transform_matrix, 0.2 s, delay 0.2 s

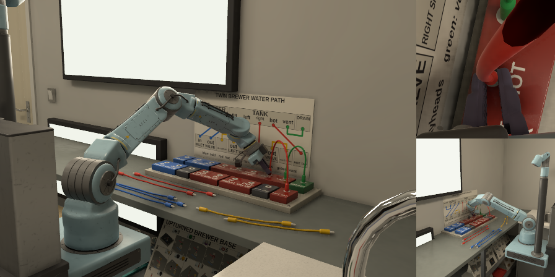R 746 -183 64, 23 -59 -77, -94 -35 0, 12. Base. Camera -575 -856 474, 79 58 -19, 59 -81 2
matrix: 0.269 -0.937 0.225 0.746 -0.725 -0.350 -0.593 -0.183 0.634 -0.004 -0.773 0.064; gripper: 0.012
base: 0.000 0.000 0.000

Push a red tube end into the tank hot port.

matrix: 0.271 -0.936 0.223 0.745 -0.727 -0.351 -0.590 -0.182 0.631 -0.003 -0.776 0.066; gripper: 0.030
